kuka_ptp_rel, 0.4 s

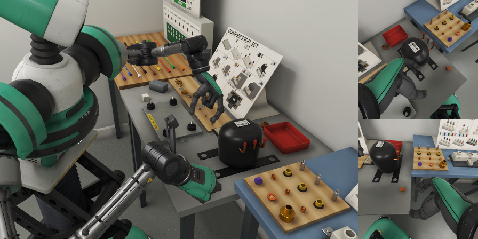R joints 47 43 -38 122 62 -78 51, 444 -47 918, -28 41 -87, 95 28 -17, 60, tips 15 9 125, 24 84 125, 6 84 125, -10 40 66, -21 39 60. L joints 32 69 -10 129 80 -88 74, 415 219 967, -23 -52 -82, -86 -28 42, 60, tips 15 -9 124, 23 -84 126, 6 -84 125, -10 -40 66, -21 -39 60. Torso joints 217. Base. Camera 555 -596 1485, -22 81 -55, 97 26 -1

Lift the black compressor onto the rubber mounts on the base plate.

R: PTP_REL {A1 -1.59, A2 -4.47, A3 1.91, A4 -3.18, A5 1.83, A6 0.81, A7 11.55}
R: GRIP(59.6)
L: PTP_REL {A1 -6.07, A2 0.61, A3 9.42, A4 -12.61, A5 14.55, A6 -0.38, A7 -3.41}
L: GRIP(59.5)
